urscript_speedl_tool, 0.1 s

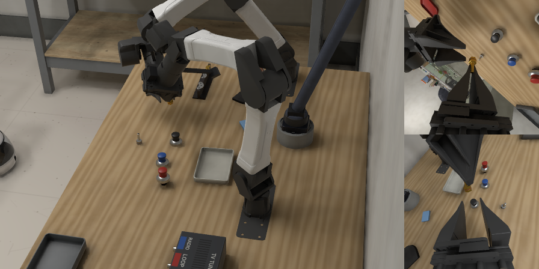R -127 1008 1491, 24 52 -82, -97 3 -26, 35. L -119 982 1449, -42 84 34, 12 42 -90, 5. Camera 1132, -2 61 79, 100 3 0

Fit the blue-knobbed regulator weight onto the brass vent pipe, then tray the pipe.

speedl(in_tool([0.000, 0.000, 0.000, 0.00, 0.00, 0.00]), a=5) # right
rq_move(135) # right
speedl(in_tool([-0.003, -0.026, 0.043, 0.02, 0.01, -0.11]), a=5) # left
rq_move(255) # left
